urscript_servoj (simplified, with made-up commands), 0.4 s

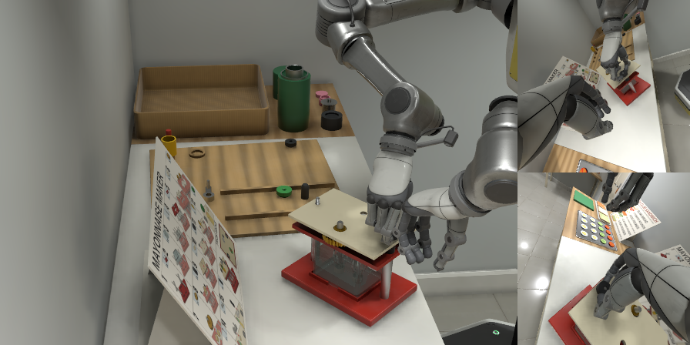R joints 84 23 -90 101 45 -55 70, 598 173 156, 1 1 -100, 73 68 1, 11, tips 17 31 121, 18 70 123, 7 47 74, -11 43 66. L joints 50 64 -28 90 105 -84 -46, 654 359 248, 0 0 -100, -22 98 0, 14, tips 16 -35 134, 25 -66 135, 6 -66 135, -11 -66 131. Torso joints 811. Base. Camera 1283 1121 925, -36 -80 -49, -91 41 0
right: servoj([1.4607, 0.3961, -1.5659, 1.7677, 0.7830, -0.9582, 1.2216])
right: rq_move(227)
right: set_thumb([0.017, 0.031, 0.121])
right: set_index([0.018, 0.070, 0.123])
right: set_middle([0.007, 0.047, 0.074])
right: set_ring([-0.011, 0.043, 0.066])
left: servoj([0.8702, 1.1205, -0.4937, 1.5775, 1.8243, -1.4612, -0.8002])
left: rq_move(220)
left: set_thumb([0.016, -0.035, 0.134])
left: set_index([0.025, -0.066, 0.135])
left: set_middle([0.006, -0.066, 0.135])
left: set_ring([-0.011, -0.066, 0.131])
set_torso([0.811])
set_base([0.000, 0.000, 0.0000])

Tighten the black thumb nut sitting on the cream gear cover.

right: servoj([1.4615, 0.3725, -1.5659, 1.7767, 0.7355, -1.0718, 1.3810])
right: rq_move(255)
right: set_thumb([0.018, 0.055, 0.113])
right: set_index([0.023, 0.047, 0.111])
right: set_middle([0.007, 0.047, 0.070])
right: set_ring([-0.011, 0.045, 0.062])
left: servoj([0.8708, 1.1207, -0.4938, 1.5783, 1.8243, -1.4614, -0.7992])
left: set_thumb([0.016, -0.036, 0.134])
set_base([0.000, 0.000, -0.0003])
